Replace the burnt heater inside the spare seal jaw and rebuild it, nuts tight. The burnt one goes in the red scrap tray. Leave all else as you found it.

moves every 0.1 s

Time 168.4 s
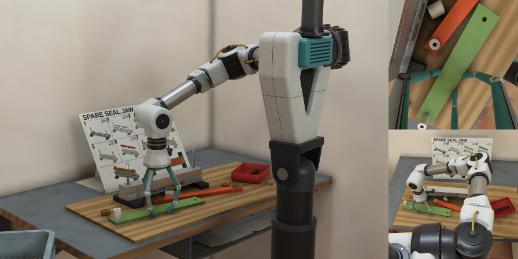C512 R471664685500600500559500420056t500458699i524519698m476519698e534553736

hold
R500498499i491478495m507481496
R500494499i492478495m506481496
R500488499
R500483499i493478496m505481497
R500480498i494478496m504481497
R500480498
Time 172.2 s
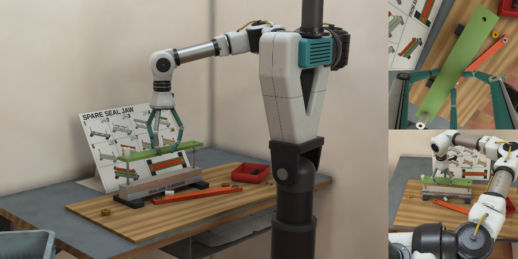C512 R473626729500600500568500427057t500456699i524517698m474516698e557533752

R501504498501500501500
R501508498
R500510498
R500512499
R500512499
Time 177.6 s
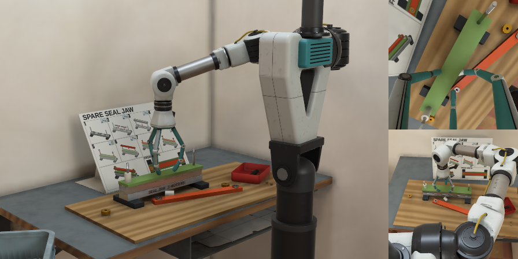C512 R474641729499600500566501425062t500461699i532519699m468518699e556541751

R519467495500507500500t500508499i487492498m513492498
R535474492500507499500t500503500i499500500m501500500
R550481489500508500500t500509499i493496499m506496499
R560490488500508499500t500499501i506504501m493504501
R564501488500508499500
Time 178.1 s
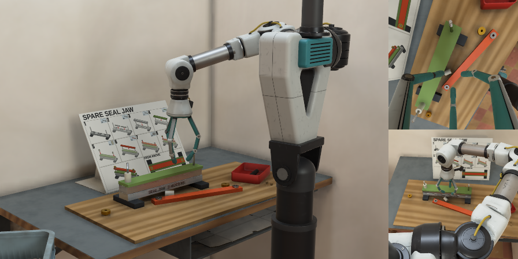C512 R490633726499600501558501419053t500466699i527516699m472516699e568534756

R557516489500508499500
R544533491500508499500e529512506
R528546493499508499500i501500500
R515550495499508499500
R506545497500507499500
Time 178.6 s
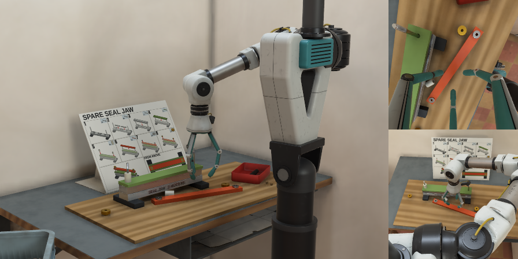C512 R504647724500600500549500413059t500464700i531518699m469518700e579539758

R502534498500507500500
R501522498500505500500
hold
hold
R500500499
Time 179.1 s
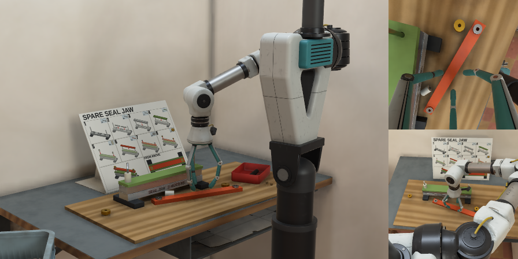C512 R504655723500600500544500410059t500464700i531518699m469518700e577544757

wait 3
R500504498
R500509498
R500516498
R500519499
R500519499
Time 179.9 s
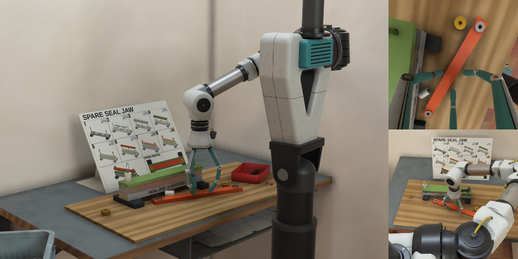C512 R504659723500600500544500410059t500464700i531518699m469518700e576546757

R500516499
R500510499
hold
hold
Rt500503500i498499500m503499500
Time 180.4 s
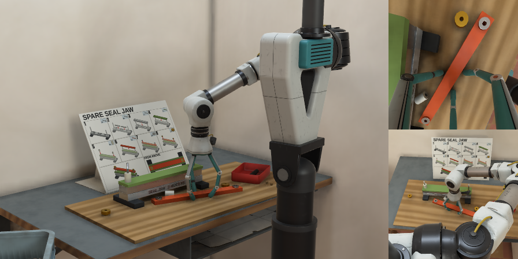C512 R504663723500600500544500410059t500464700i531518699m469518699e575549757

Rt500509500i493496500m507496500
Rt500513500i490494500m510494500
Rt500502500i499499500m501499500
Rt500508498i492495498m508495498
Rt500515495i483490494m517490494
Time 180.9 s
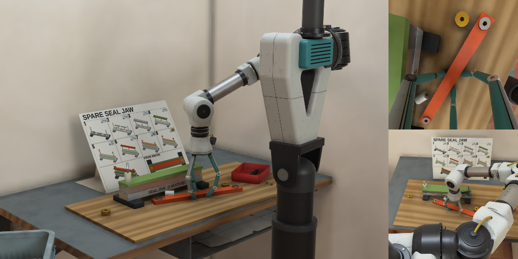C512 R504663724500600500544500410045t500470700i525514699m475514700e575549757

Rt500520494i478487492m523487492
Rt500520494i486488495m514488495
Rt500523494i491486496m508487496
Rt500522494i494486497m504486497
Ri495485497m504485497
Ri496484496m504484497
hold
R500496498t500523494i497483497m502484497
R500492499e502494501
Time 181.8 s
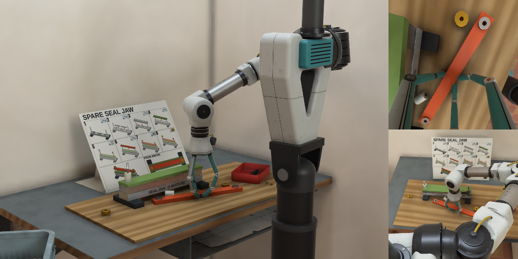C512 R504663723500600500544500410027t500471699i511510696m489510697e575549757

R500487499
R500481499i498483496m501484497
R502478497501500500500
R504477493501499500500i500483496m499484497
R509483485501498500500
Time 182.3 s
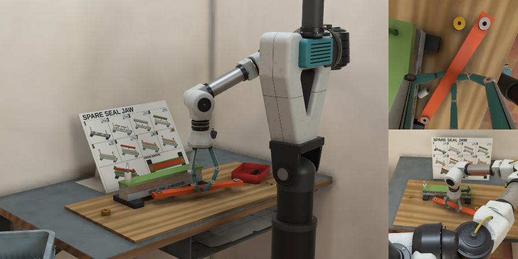C512 R505658723500600500544500410027t500470699i511509697m488509697e576545757

R516492476500497500500
R522501468500496500500
R527507463500496500500
R525508465500496500500e502504500
R520506471500496500500
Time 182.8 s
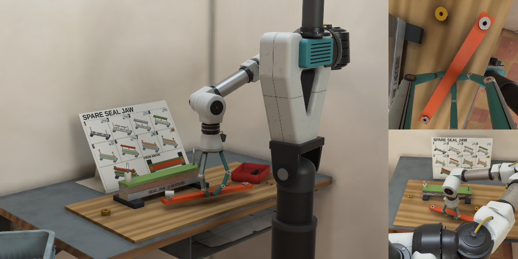C512 R514658711500600500549500413027t500470700i512509696m488509697e578546757

R513503480
hold
R504499494
hold
Rt500525492i501484497
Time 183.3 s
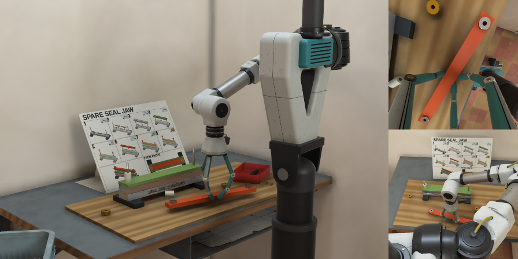C512 R516659707500600500550500414027t500470700i512509696m488509697e577546757

hold
hold
R500502498501500501500
R501507498502500502500
R501510498
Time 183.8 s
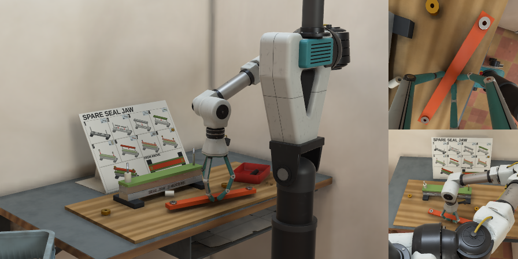C512 R516661707499600501551501414027t500470699i512509696m488509697e577547757

R501510499t500520495i500488498m500489498
R500505499t500507499i500496500m500496500
R500500499t500499500i501500500m499500500
Rt500499500i501500500m499500500
Rt500499500i502501500m497500500
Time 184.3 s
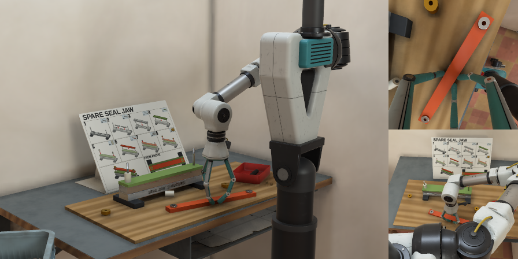C512 R516663707498600502550502414031t500468700i513511697m487510697e577548757

Rt500498500i503501500m497501500
Rt500495499i508503500m492503500
Rt500492500i515506502m483508502
Rt500496500i513506502m486506502
Rt500501500i508504501
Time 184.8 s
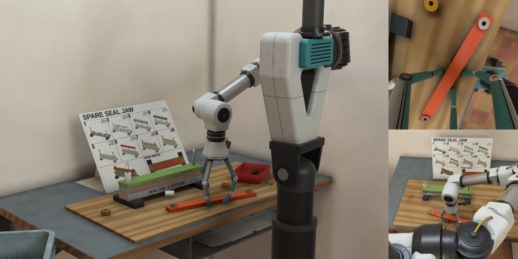C512 R516663707498600502550502414058t500461699i528517699m471518699e577548757

R500498498t500503500i504501501
R500494498t500503500
R500488498
R500482499
R500478499500502502500
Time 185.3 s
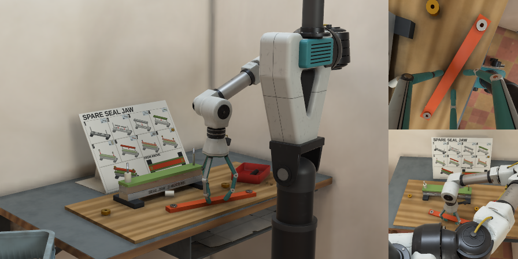C512 R516659707498600502550502414058t500464699i531518700m470518699e578547757

R499476500500507504500m499500501
R497477502500511507500
R494479505500515509500e523490504
R490483508499517510500
R487488510499519511500
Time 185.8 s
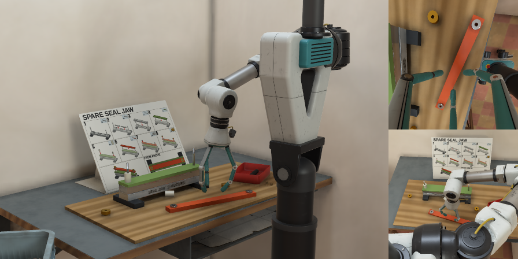C512 R513651709488599502535506406059t500464699i531518700m469518700e584543759

R485492512499520511500
R485494512500521512500
R484494512500521512500
R484494512500522513500
R483495512500522513500
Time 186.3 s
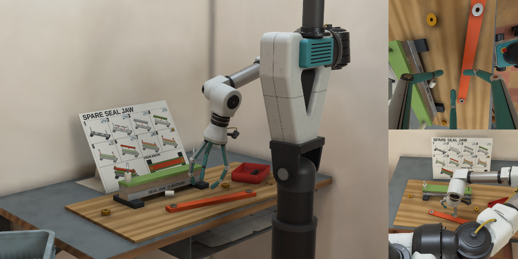C512 R506649715473596507505509401059t500464699i531518700m469518700e590545759

R484495512500522513500e512506500
R484495512500521513500e510505500
R484495511500520513500e509506500
R483495511500520512500e506508500
R483495511500520512500e503509499
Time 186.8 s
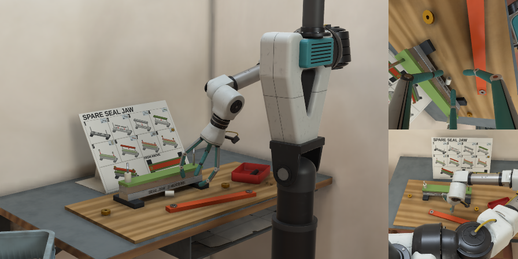C512 R499647721460590516475506403059t500464699i531518700m469518700e593547759

R485495509500519511500
R488496507500518511500
R492497504500514509500
R496498502
hold
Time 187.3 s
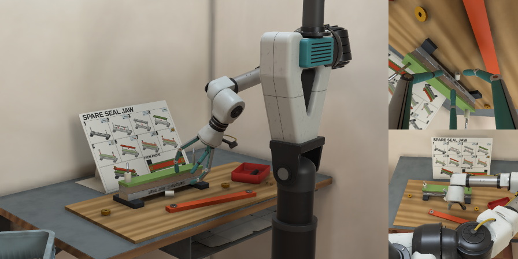C512 R494646724454585524456502410059t500464699i531518700m469518700e593551758

hold
hold
hold
Rt500506502i498500501m502499501
Rt500529505i492498506m506496506
Rt500562500i481494510m516490510
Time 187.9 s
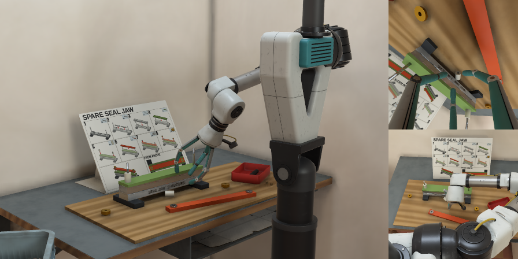C512 R494646725454585525455502411039t500486704i527517704m472516705e593552758

Rt500585483i473490510m524485510
Rt500575472i474490506m524486505
Ri485494501
Rt500516489i493497500m509495500
Rt500500499i496498499m505498499
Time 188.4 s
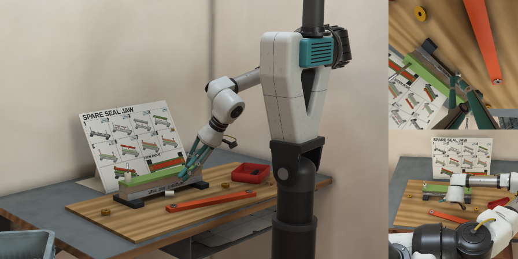C512 R494646725454585525455502411045t500574677i501509713m497499713e593552758

Rt500485510i494494490m503500490
Rt500455521i504496466m496505466
Rt500443519i513500444m487511445
Rt500453510i516502452m484513452
Ri509502474m489510477
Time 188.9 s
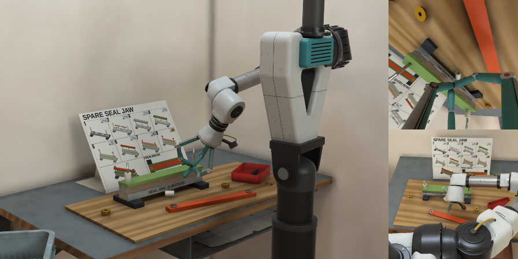C512 R494646725454585525455502411018t500522695i511505660m489502658e593552758

Rt500486503i504503492m497506492
Rt500492500i503501494m498502496
Ri501501494
R499501499503499498500
R496504500508497495500
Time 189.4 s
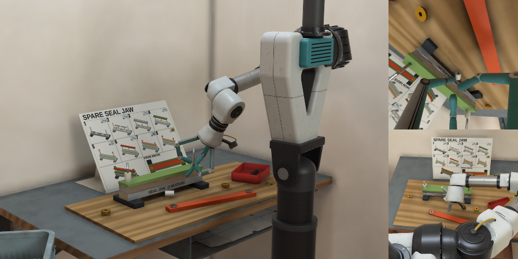C512 R494646725454585526456503410008t500501699i514508646m487507646e592552758

R493507501514496492500i500500499
R490511502519494489500e454505495
R488513503521493488500e447506491
R487515504522493487500e445506489
R488516504522493488500e448509486
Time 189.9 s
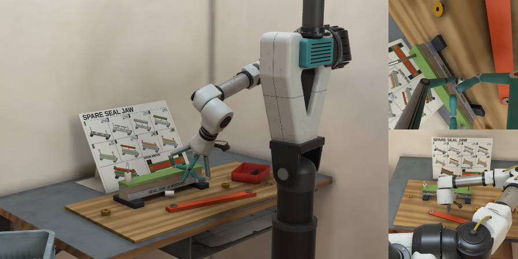C512 R491651728464583543466532411008t500500699i513508646m487507646e575554756

R488516505522493488500e450511483
R489517504519494490500e458511484
R489517504514496492500
R491517504509498495500
R493515503
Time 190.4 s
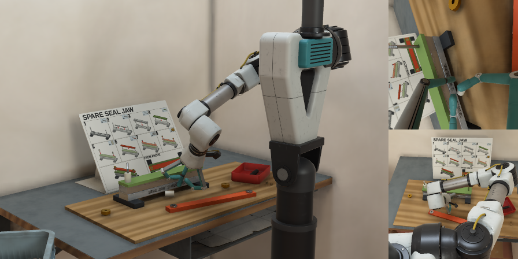C512 R487658731470576558477553419008t500500699i513508646m487507646e558558749

R495513503
R495511502
R495509500
R493506499
R492504498
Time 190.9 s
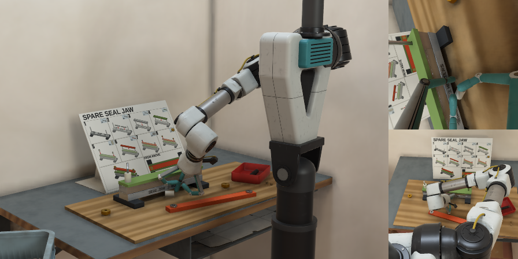C512 R484662732470575559477554419008t500500699i513508646m487507646e556561748

R492501497
R493500496
R494499495
R494499495t500499501
R494499495
